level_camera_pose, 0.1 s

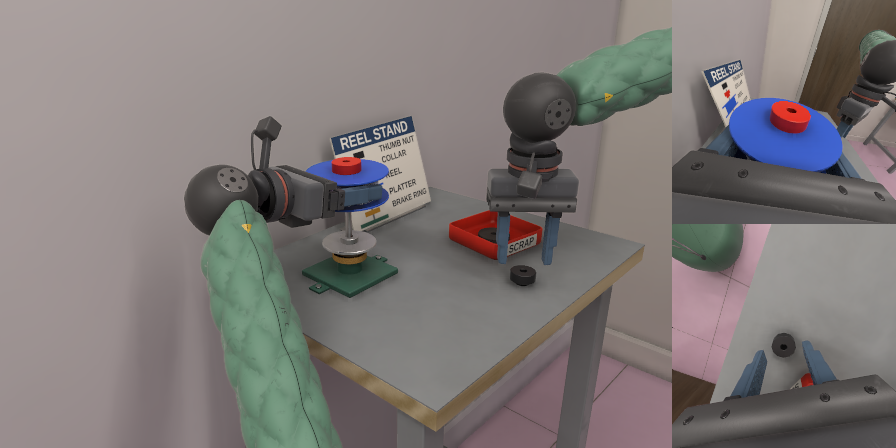R 255 372 750, 0 100 0, -99 0 13, 50. L 11 275 797, 76 14 63, 64 0 -77, 87. Camera 418, -1 39 92, 100 4 0
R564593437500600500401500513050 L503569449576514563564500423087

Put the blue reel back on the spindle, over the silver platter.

R564593438 L503573449576514564564500423081
